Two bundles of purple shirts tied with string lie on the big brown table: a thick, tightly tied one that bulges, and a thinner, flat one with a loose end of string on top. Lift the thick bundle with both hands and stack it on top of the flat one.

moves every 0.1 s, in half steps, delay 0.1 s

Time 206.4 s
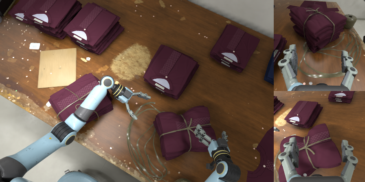C568 R597752304501558581598514489103e552765211 L523777339579541453449500414104e427769306

R518546460508462491500
R516548459508462491500
R516552459508464491500
R513556458506464492500
R513560456506462492500
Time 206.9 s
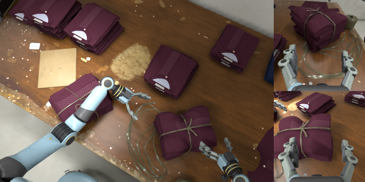C568 R602764293477553581597506524103e554763204 L523777339579540454449500414104e427769305

R511558458506464492500
R504536475504478494500
hold
hold
hold
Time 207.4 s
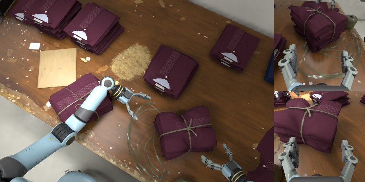C568 R604776285460551576588500547103e556758208 L523777339579540454450500414104e427769305

R492532520498500501500
R486562539500498500500
R480566547
R478546547500498500500
R473528545
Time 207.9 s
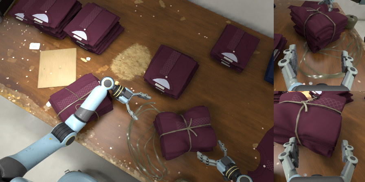C568 R602786292459551576588500548103e554760213 L523777339579540454450500414104e427769305

R470514544500498500500
R462508538503496501500
R451504537505494503500
R441502539506490504500
R437500540506488504500 L498500501
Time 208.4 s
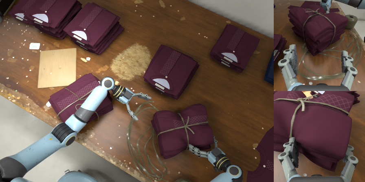C568 R593790302456549575586500550104e550765218 L523777338579540454449500414104e427769305

R439498537506488504500
R441500532506488504500
R460498520
R482500508503496501500 L498498501
hold
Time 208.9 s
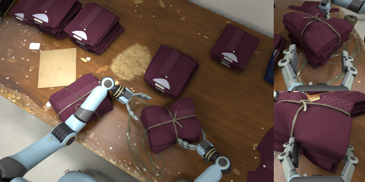C568 R580790310448544573582500557104e545770221 L523777339579540454449500414104e427769305

hold
L520528485499498498500
L540556470499498496500
L549558464497498497500
L547538470499498496500
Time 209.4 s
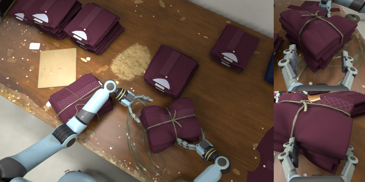C568 R580790310448544574582500558104e545770221 L527783336580539454450500413104e428770303

L544522473
L540514476
L527508485
hold
R496500501500498500490 L509500495500498500490
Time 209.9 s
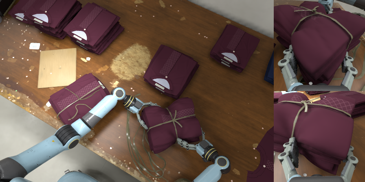C568 R580790310448544574582500558104e545770221 L537789330580537454450500413104e433766302

R496498501500498500490 L507500496500498500490
R494500502500498500490 L506500494500498500490
R494500500500498500490 L506500494500498500490
R494500502500498500490 L508502493500498500490
R494500502500500500490 L508502493500500500490
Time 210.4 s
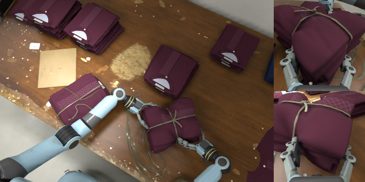C568 R580790310448544573582500558094e545770221 L537789330581537454450500413097e433766301

R494502502500500500490 L506502494501500502490
R494502502500498500490 L506500494501500502490
R493502504499498503490 L508502493500500500490
R493502504499498503490 L508502493500500500490
R493500504500498500490 L508502493500498500490
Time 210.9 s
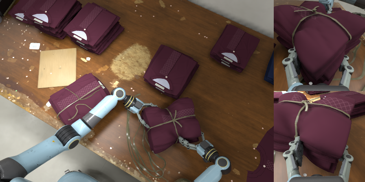C568 R580790310448544573582500558085e546770221 L537789330580537454450500413089e433766301

R493500504500500500490 L508502493500498500490
R493502504501500502490 L508502493500500500490
R493502504501498502490 L508502493500500500490
R493502504499498503490 L508502493498500501490
R493502504499500503490 L506502492
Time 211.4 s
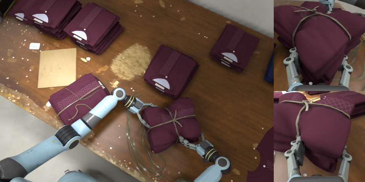C568 R580790310448544573581499558078e546770221 L537789330581537454451501413084e433766301

R493502504500500500490
R493502504500500500490
R493502504501498502490
hold
hold
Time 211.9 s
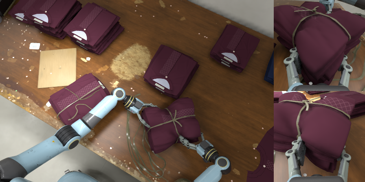C568 R580790310448544573581499558074e546770221 L537789330581537454451500413083e433766301

hold
R486496509 L508496493
R477486514 L508486493
R473460515499500503500 L504460494
R469434515501500502490 L497432499500502500500
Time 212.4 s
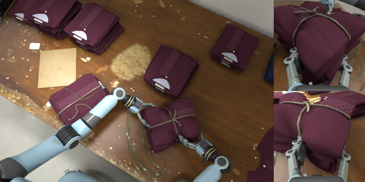C568 R579788310449545573582499558073e545771220 L537788330580538454451499413083e433766301

R460416513503500501500 L487414500501504497500
R456418513503502503500 L482418502501506496490
R465446510503502503490 L489448497
R479476507503498503490 L502476493501502497490
R487490504503498503490 L509490489501502497490
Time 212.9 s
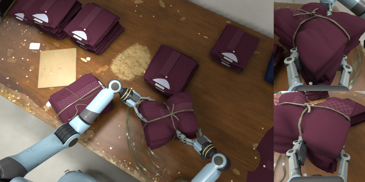C568 R573773312451546574583500555070e545772219 L532773333579538452449499414081e432765303

R487490506505498503490 L511490488499502496490
R485488505505498503490
R487490506503498503490 L507490489501500497500
R487490506503498503490
hold
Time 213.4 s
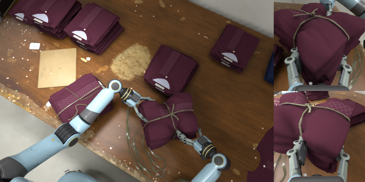C568 R573774312451545574583500555067e545773218 L532773333579538452449499414080e432765303

hold
R487488504 L507488489
R489478504e497490505 L509478489e505486496
R489460504e496472506 L509462489e503464497
R487442504504498501500e496456506 L507444489e503446497
R485434505e494450508 L505434490e503442497
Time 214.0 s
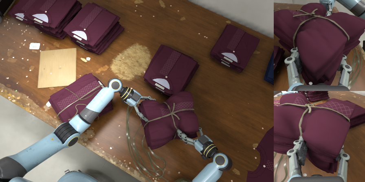C568 R573769312450545574583500555067e545770219 L533769333579538452448499414080e432762303

R487442506e494452508 L507442489e503444495
R489448506e494454506 L509448490e503446495
R487454504e493458504 L509456490e503448495
R487456504e493458504 L507456489e503448495
R487466506e491460505 L507464489e501450496
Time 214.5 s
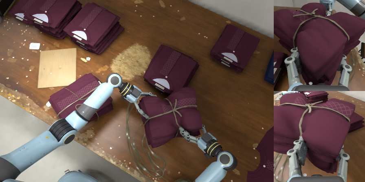C568 R573757312451545574583499555067e544757219 L532757333579538452448499414080e432747303

Re493476504 Le503468495
R489492506501498502500
L509496490
R487488506
hold
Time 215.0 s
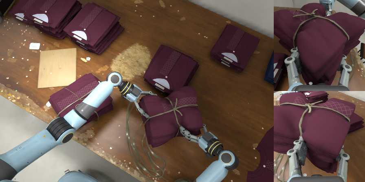C568 R573755313450546574583500556067e543751219 L533755333579539452448499414080e431741303

hold
hold
R456490521503496503500 L475490502501498496500
R425490540503492503500 L441490513501494496500
R401490552504488501500 L415492524501492496500
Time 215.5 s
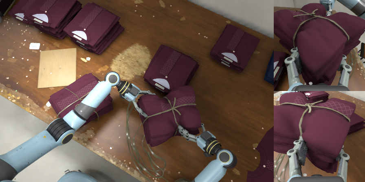C568 R569755314450545573583500556067e543752220 L528754334580539454450499413080e430743303

R398488553504488501500 L412492526499492496500
R396492554503488503500 L412494526499492498500
R393490553503488503500 L412492526499492498500
R391490551503488503500 L407492525501492497500
R389490552503488503500 L406494523501492496500
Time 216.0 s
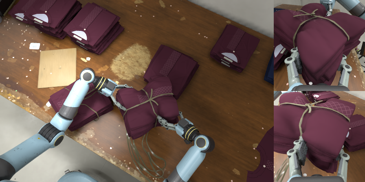C568 R545755327443545569577500564067e532759229 L503755343584539461458499409080e415761303

R390492550503486503500 L406494521501492496500
R389492548503486503500 L406494521501492497500
R389490546503486503500 L406494517499490498500
R386490545503484503500 L405494513499488498500
R386490543501482504500 L404494509501486496500
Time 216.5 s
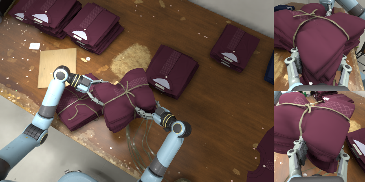C568 R519756339436545562570500572067e517762241 L475755350587539470468499405080e393771306

R386490543501480502500 L405492507501484496500
R385490541503478501500 L406494502501482497500
R386490538503476503500 L404494498501480497500
R386490536503474503500 L407494493501478497500
R388490536501474504500 L411492492501476496500
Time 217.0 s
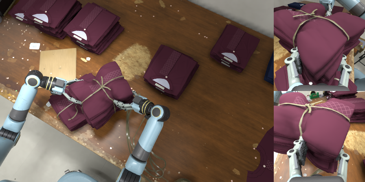C568 R493756349426545549555500583067e502759253 L447756352591539487486499401080e360775304

R393490534501474504500 L416492490501476496500
R398490530501474504500 L424494488501478497500
R405490526503476503500 L434494486501480497500
R417490522503480503500 L446494489501482497500
R445490512501488502500 L472494491501490497500
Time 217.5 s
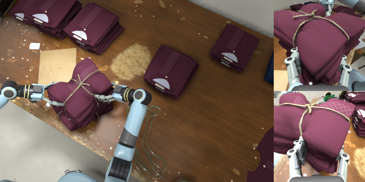C568 R469757358417545532536500593067e493746263 L425756351592538507508499400080e316755296

R471490501501494502500
L509492495
hold
R482490498
R482492498 L507496496
